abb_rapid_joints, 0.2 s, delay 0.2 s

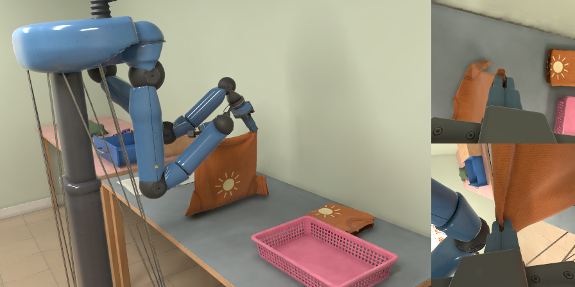R joints 5 -8 135 67 -107 29, 357 -42 330, 7 88 -47, 4 -47 -88, 4. L joints -25 33 97 -3 -101 24, 633 -29 336, 46 -16 -87, -4 -99 16, 4. Torso joints 773. Base. Camera -473 -1482 759, 51 82 -25, 84 -54 -6
T_ROB_R: MoveAbsJ [5.0,-8.0,135.0,67.4,-106.5,28.8], vmax, fine, tool0;
T_ROB_R: g_MoveTo 4.0;
T_ROB_L: MoveAbsJ [-24.9,33.3,96.8,-2.8,-101.1,23.7], vmax, fine, tool0;
T_ROB_L: g_MoveTo 4.1;
Set_torso [773.0];
Set_base [0.0,0.0,0.0];

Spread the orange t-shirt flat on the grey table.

T_ROB_R: MoveAbsJ [-1.4,-6.2,138.2,70.7,-98.6,36.5], vmax, fine, tool0;
T_ROB_R: g_MoveTo 0.0;
T_ROB_L: MoveAbsJ [-18.9,32.1,107.7,3.6,-103.6,20.9], vmax, fine, tool0;
T_ROB_L: g_MoveTo 5.7;
Set_base [0.0,-0.1,0.0];
